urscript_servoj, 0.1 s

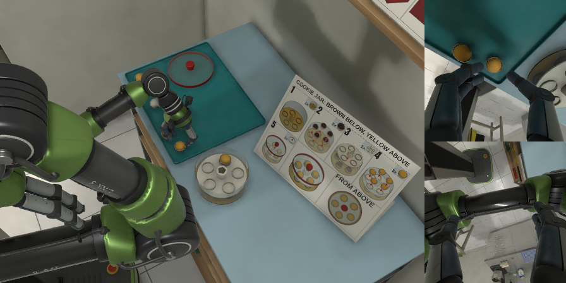R joints -5 79 126 -4 115 2, 276 -197 1496, 0 0 -100, 100 0 0, 126, tips 0 -75 146, 12 74 147, -12 74 147. L joints 20 3 101 35 -86 124, 505 306 882, -4 -4 -100, 76 -64 0, 39, tips 0 29 145, 12 -28 147, -12 -27 146. Torso joints 685. Base. Camera 501 -460 2037, 8 54 -84, 99 -17 -2
servoj([-0.0890, 1.3833, 2.1988, -0.0628, 2.0031, 0.0422]) # right
rq_move(0) # right
set_thumb([0.000, -0.075, 0.146]) # right
set_index([0.012, 0.074, 0.147]) # right
set_middle([-0.012, 0.074, 0.147]) # right
servoj([0.3526, 0.0599, 1.7713, 0.6160, -1.4931, 2.1653]) # left
rq_move(175) # left
set_thumb([0.000, 0.029, 0.145]) # left
set_index([0.012, -0.028, 0.147]) # left
set_middle([-0.012, -0.027, 0.146]) # left
set_torso([0.685])
set_base([0.000, 0.000, 0.0000])

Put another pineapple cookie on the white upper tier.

servoj([0.3546, 0.0544, 1.7493, 0.6169, -1.4716, 2.1482]) # left
set_base([0.000, 0.000, -0.0005])
